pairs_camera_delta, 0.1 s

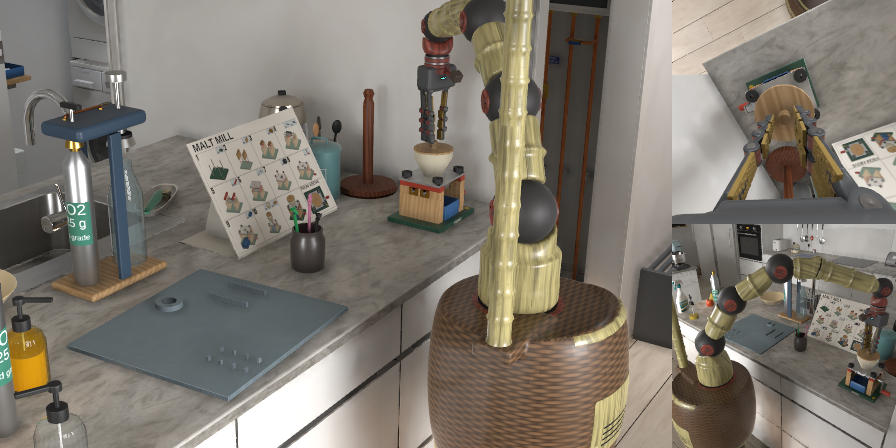R 255 -235 2676, 0 93 36, -82 21 -54, 30. Base. Camera 990, 0 -93 -36

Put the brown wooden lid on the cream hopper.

position x=+14 y=-30 z=-23 rotation rx=+0.1 ry=+0.0 rz=+0.0 grip=+30 | base forward=+0 left=+0 turn_left=+0.0
